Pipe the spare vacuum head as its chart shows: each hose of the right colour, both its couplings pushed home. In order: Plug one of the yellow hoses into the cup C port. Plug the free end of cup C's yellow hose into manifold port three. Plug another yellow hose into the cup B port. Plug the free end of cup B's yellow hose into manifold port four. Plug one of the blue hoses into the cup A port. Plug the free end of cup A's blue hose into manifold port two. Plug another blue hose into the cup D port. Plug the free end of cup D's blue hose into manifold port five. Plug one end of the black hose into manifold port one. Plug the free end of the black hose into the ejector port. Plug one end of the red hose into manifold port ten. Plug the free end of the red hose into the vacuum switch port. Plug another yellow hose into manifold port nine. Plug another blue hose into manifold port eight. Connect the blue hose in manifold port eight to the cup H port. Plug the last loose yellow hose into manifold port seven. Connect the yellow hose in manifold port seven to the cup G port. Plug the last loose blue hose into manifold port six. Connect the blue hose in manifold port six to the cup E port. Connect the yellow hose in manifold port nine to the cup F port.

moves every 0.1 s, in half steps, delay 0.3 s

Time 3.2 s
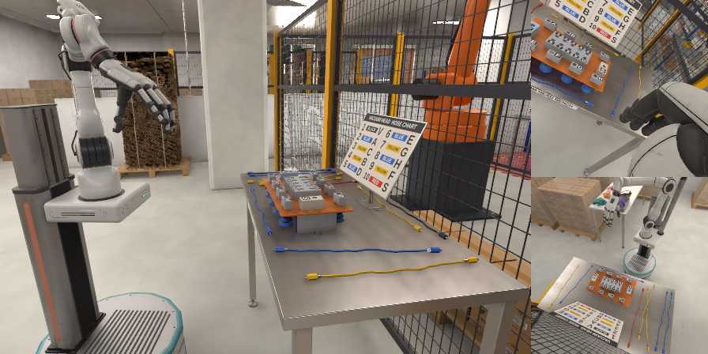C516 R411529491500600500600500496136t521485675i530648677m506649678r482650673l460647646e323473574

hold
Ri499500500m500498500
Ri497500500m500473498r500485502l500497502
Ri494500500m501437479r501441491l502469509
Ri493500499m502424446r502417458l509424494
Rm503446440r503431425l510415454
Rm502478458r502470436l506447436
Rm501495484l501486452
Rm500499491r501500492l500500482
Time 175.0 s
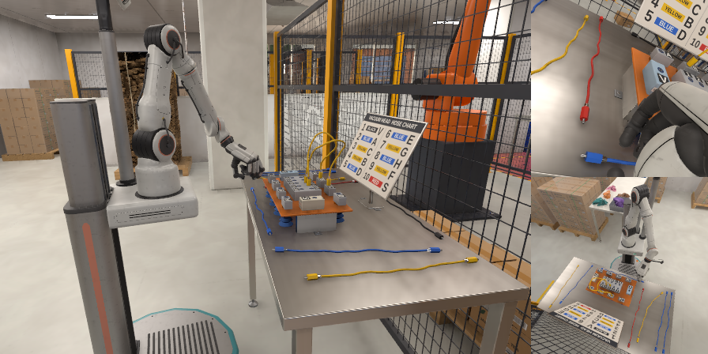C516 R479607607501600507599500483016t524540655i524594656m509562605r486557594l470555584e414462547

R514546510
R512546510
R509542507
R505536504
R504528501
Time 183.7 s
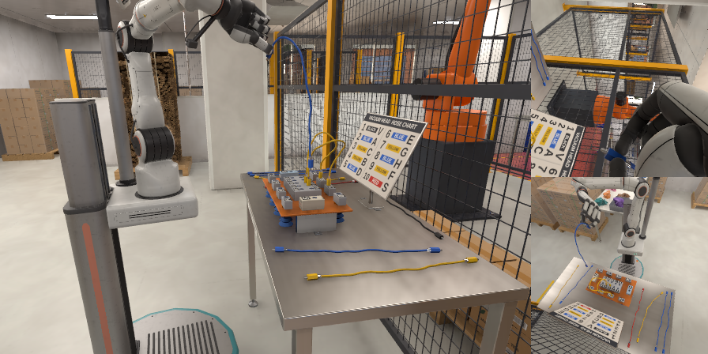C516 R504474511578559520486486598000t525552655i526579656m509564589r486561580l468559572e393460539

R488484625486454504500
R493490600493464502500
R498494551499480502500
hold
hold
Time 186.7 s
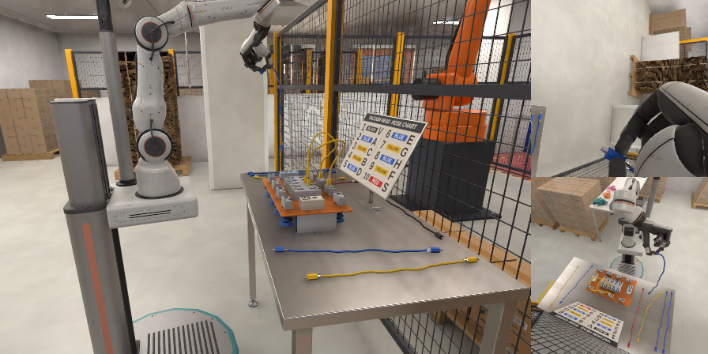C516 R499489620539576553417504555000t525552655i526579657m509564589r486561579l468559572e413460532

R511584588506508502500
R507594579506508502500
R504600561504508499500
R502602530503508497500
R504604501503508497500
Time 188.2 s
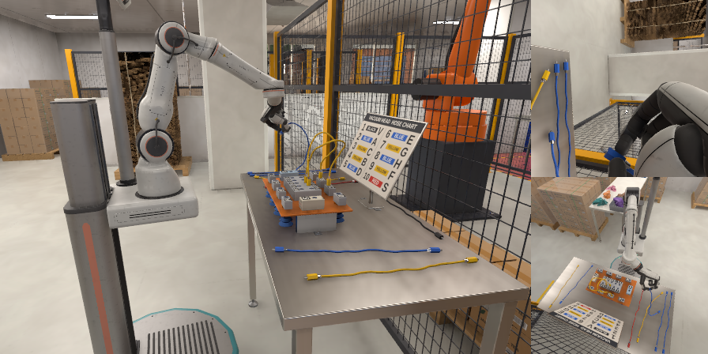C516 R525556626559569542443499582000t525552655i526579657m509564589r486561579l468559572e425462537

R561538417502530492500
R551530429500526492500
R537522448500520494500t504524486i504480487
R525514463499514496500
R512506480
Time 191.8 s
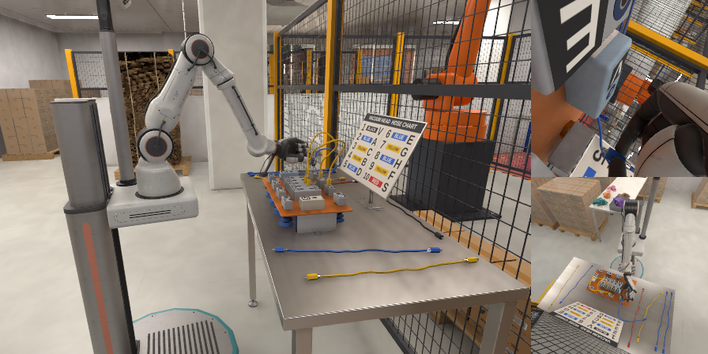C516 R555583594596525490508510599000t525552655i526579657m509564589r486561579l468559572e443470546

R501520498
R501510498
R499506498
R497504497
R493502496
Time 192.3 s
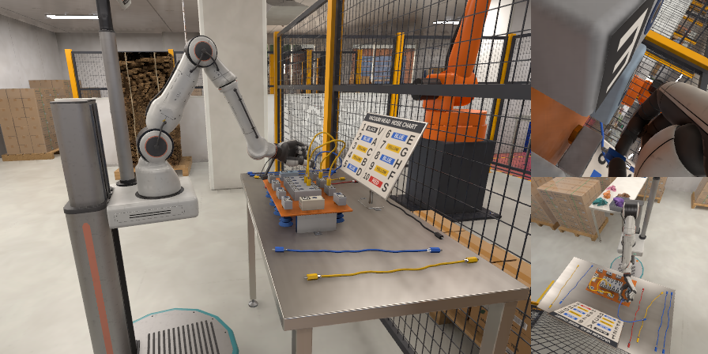C516 R555586594596525490508510599000t525552655i526579657m509564589r486561579l468559572e446472547

R491504495
R494504498
R498506499
R498508499
R497510497
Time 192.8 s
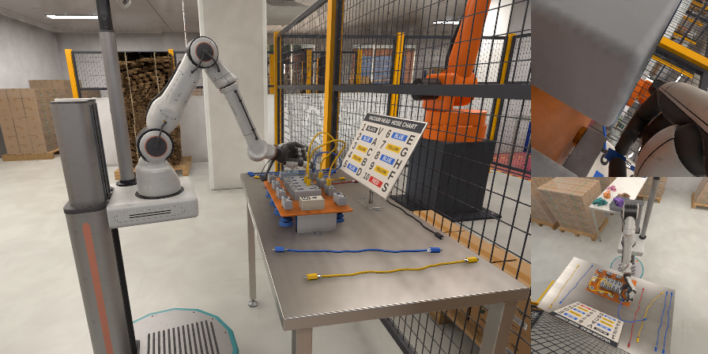C516 R554587594596525490508510599000t525552655i526579657m509564589r486561579l468559572e446472547

hold
hold
hold
R495508496
R493508494
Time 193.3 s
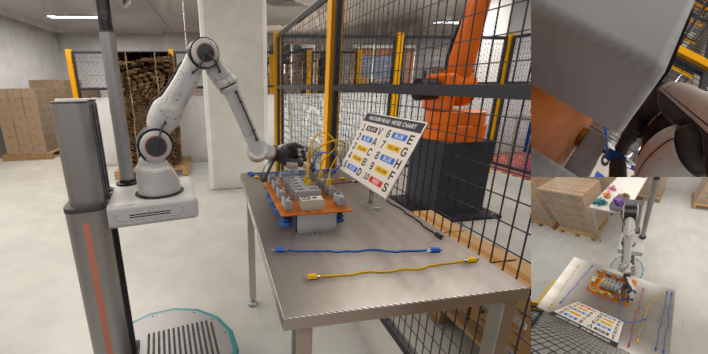C516 R555588594596525490508510599000t525552655i526579657m509564589r486561579l468559572e447473547

R493510494
R494514492
R496518493
R500522494
R498524493
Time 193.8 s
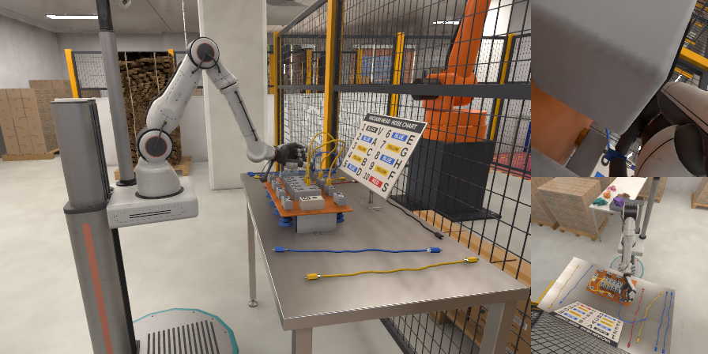C516 R554588594596524490508509599000t524552655i526579657m509564589r486561579l468559572e447473547

R492524492t504522487i505478486
R494522492
R499516496
hold
hold
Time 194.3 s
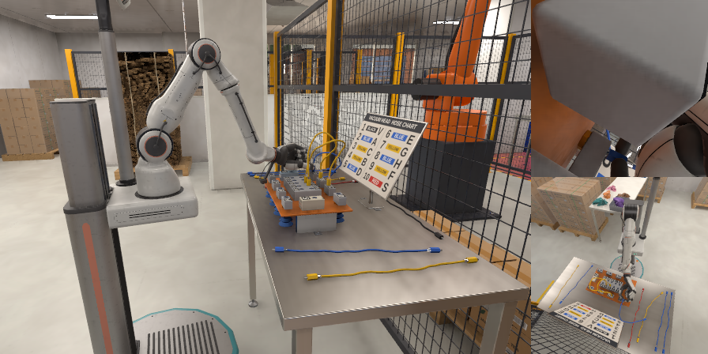C516 R554590594597524490508509599000t523552655i526579657m509564589r486561579l468559572e449474548

hold
hold
R499502496
R501492496
R501490498
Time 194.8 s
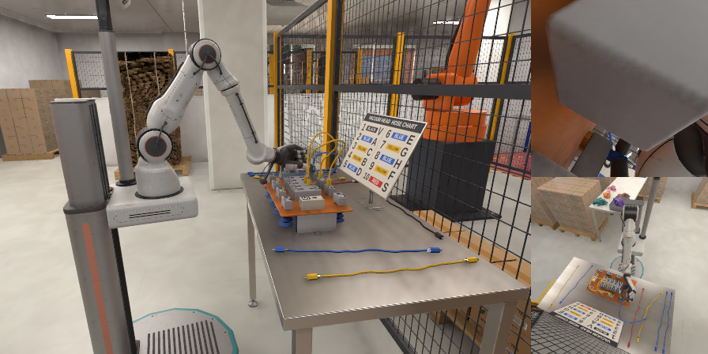C516 R554590594597524490508509599000t523552655i526579657m509564589r486561579l468559572e449474548

hold
hold
hold
R499500496
R498506493
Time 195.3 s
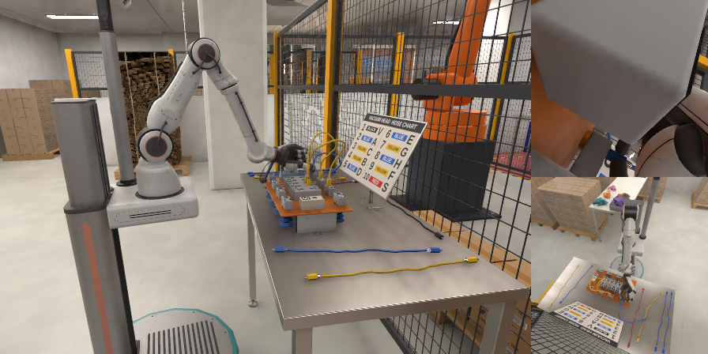C516 R554589594596525490508510599000t524552655i526579657m509564589r486561579l468559572e447473548

R498510493
R500514494
R498514493
R496512493
hold
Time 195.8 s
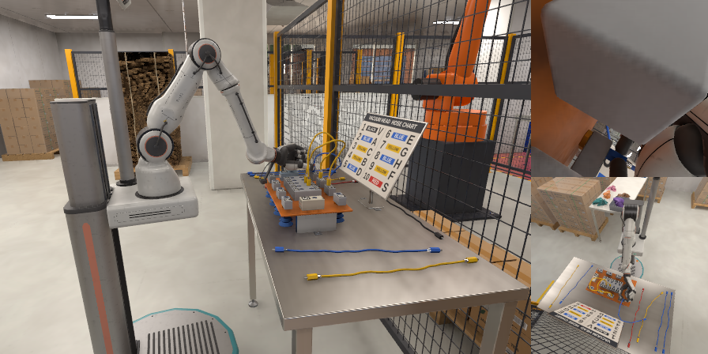C516 R554589594597524490508509599000t524552655i526579657m509564589r486561579l468559572e449474548

hold
hold
R499504496t502512494i503488494
R499498498t499500500i500499500
R499496498t500499500i500501500
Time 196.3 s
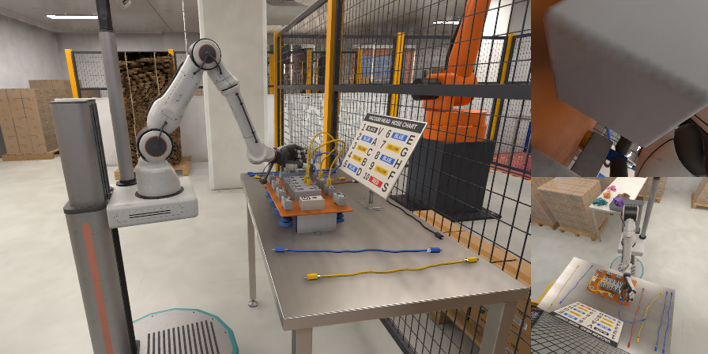C516 R554590594597524490508509599000t523552655i526579657m509564589r486561579l468559572e449474548

Rt500498500i499502500
R501498498t500498500i499502500
R498498499t499497500i499503500
R485498500t500491501i499510500m500498506r500498505l501498504
R473496501t500488500i498512499m500499508
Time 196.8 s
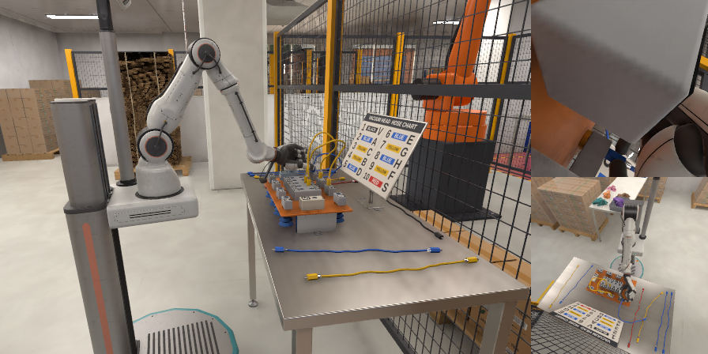C516 R554589594596525490508510599001t524550655i526581657m509564589r486561579l468559572e448473548

R465492500t501493499m499500508r500496506l501497508
R465488500i500503500m499500509r500498507l501499505
R475484499503496505500m500499507r500499506l501500505
R484484498506492510500m500500503r500500506l501500502
R489482495506488516500m500500503r500500503l500500502
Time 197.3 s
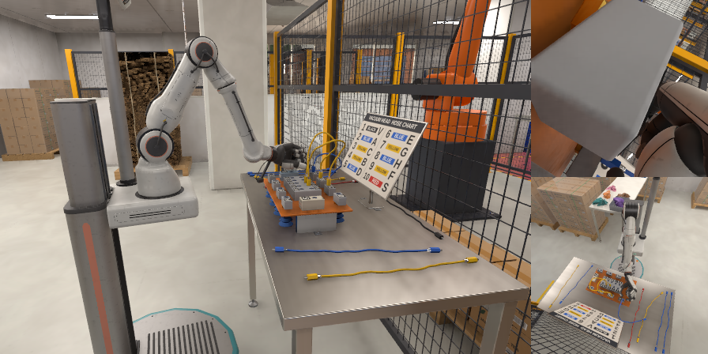C516 R549588594596525490508510599018t524539655i524594656m509563598r486557586l469556579e443471547

R491478493508484523500r500500503l500500502
R498472491507484527500
R503470488506486529500l501499502
R507472491505490526500
R510474494504492524500
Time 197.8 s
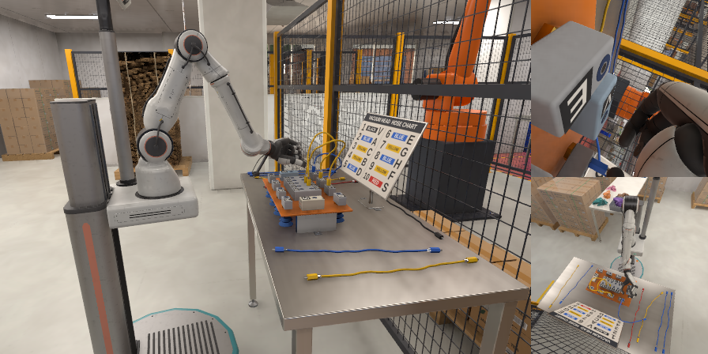C516 R545584595592538502496505600017t524540654i525593657m509562605r486557593l469556583e435466539

R511480497501494517500
R511486497501496511500
R507490498500498506500
hold
R498498499
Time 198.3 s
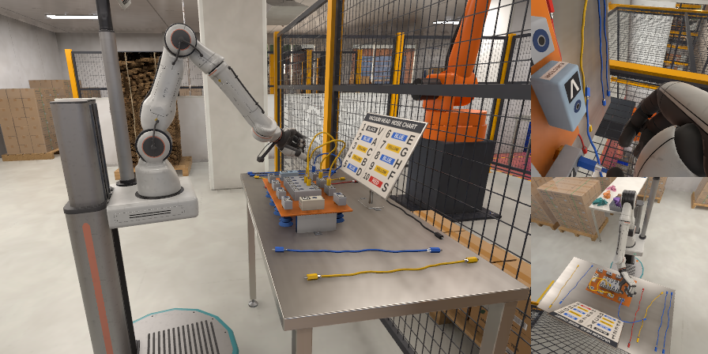C516 R546579594582556510487500599017t524540654i525593657m509562605r486557594l470555585e432464536

hold
hold
B499506500
B497516500
B495527500
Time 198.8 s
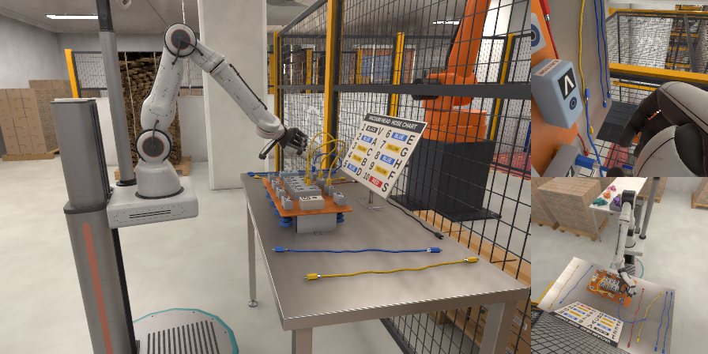C516 R547578594581557511487500599017t524540654i525593657m509562605r486557594l470555585e432464535

B493538501
B492547501
B491553501
B490560500
B489564500
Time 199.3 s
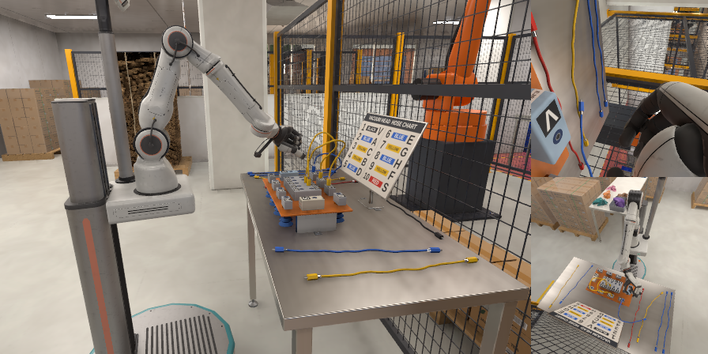C516 R539578609581557511486500599017t524540654i525593657m509562605r486557594l470555585e424464550

B488566501
B489563501
B489561501
B490558501
B491551501
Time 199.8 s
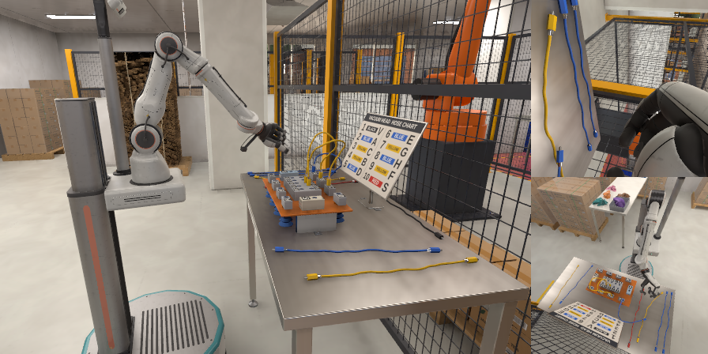C516 R524578637581557511487500599017t524540654i525593657m509562605r486557594l470555585e411464574

B493542500
B494533500
B496523500
B498512500
hold
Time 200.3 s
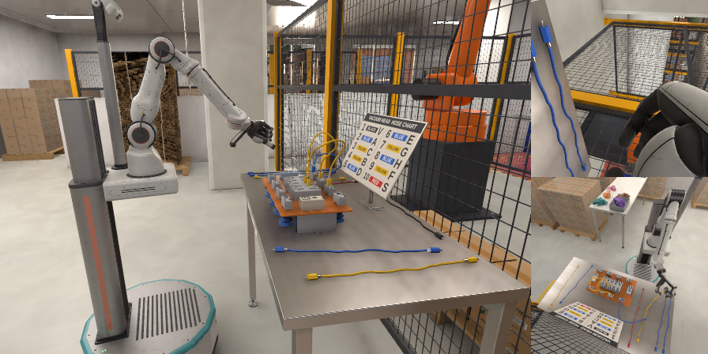C516 R509578663581557511487500599017t524540654i525593657m509562605r486557594l470555585e395464603

hold
hold
hold
R512496493500504506500
R527496487502506513500
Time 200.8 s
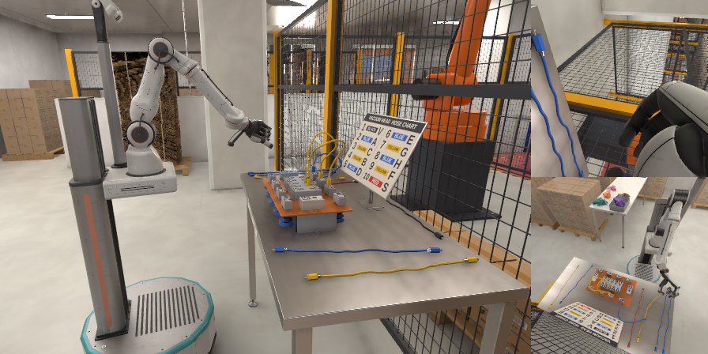C516 R508578665581557511486500599017t524540654i525593657m509562605r486557594l470555585e393464606

R543494481503510520500
R554494478504514524500
R563490476505516526500
R562492474502518528500
R562492474501520525500
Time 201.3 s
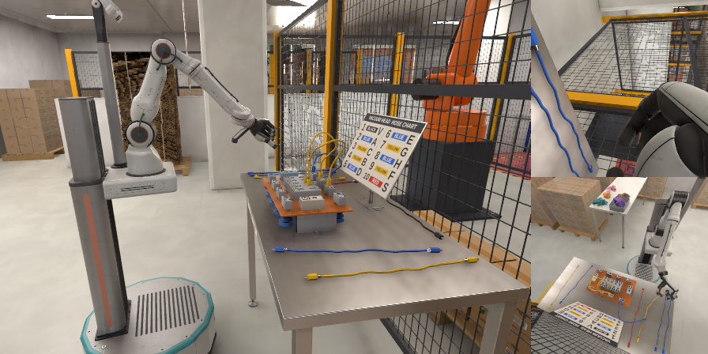C516 R515578663575566507492497600017t524540654i525593657m509562605r486557594l470555585e396465606

R559492475502520523500
R559492475502522523500
R557490475500524521500
R554492478501524519500
R547492482500522515500
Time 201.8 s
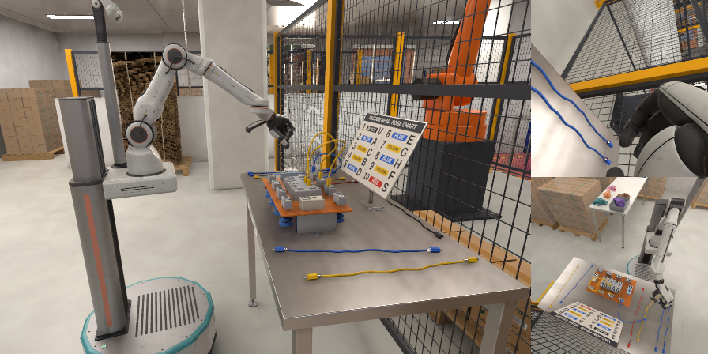C516 R531578656556583498510496599017t524540654i525593657m509562605r486557594l470555585e407470607

R535494487499516510500
R523494492498512506500
R510496495499508504500
R501498498500502500500
hold
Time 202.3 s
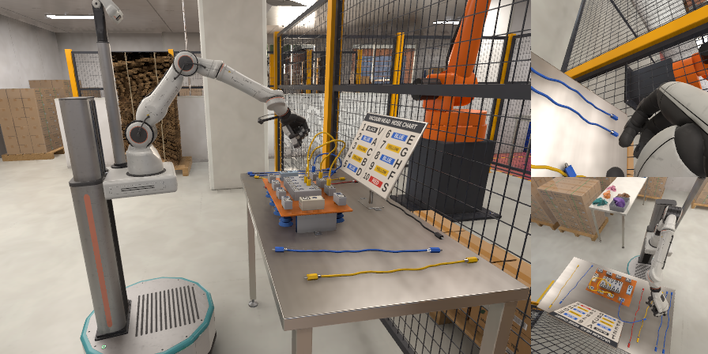C516 R544577650541590488529500596017t524540654i525593657m509562605r486557594l470555585e418477608

hold
R511514499503510505500
R525534499507522510500
R541560495510532515500
R548574493513542518500
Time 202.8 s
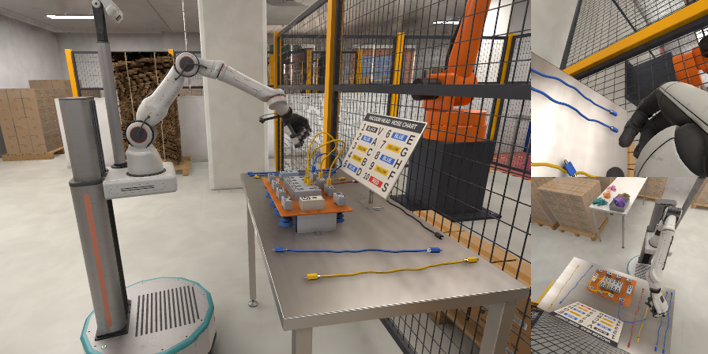C516 R545578650538591486534500594017t524540654i525593657m509562605r486557594l470555585e420479608

R548584491513546518500
R545580490514544516500
R531564492511534512500
R517544492507524506500
R505520495504512501500
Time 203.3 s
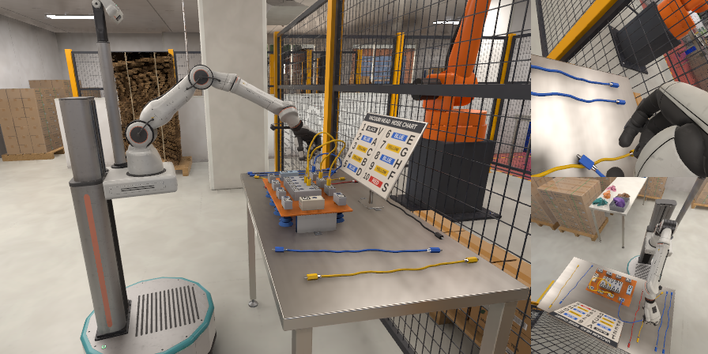C516 R556599648515598487566500575017t524540654i525593657m509562605r486557594l470555585e435494611

R501504498501504498500
hold
hold
R501514504498498499500
R504532509498496499500
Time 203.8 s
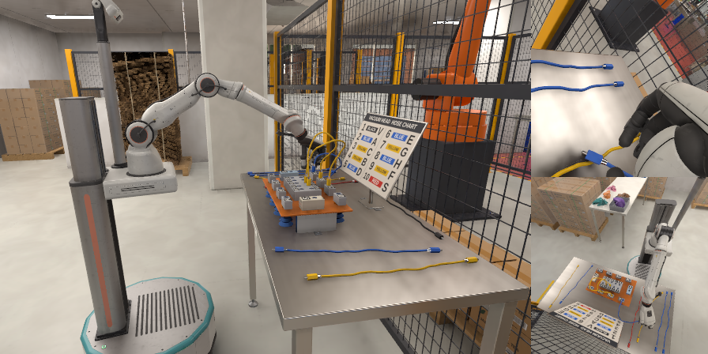C516 R559605647510599489574500567017t524540654i525593657m509562605r486557594l470555585e438499611

R503546511
R504546507501498498500
R503542503501498498500
R504534501
R502526499
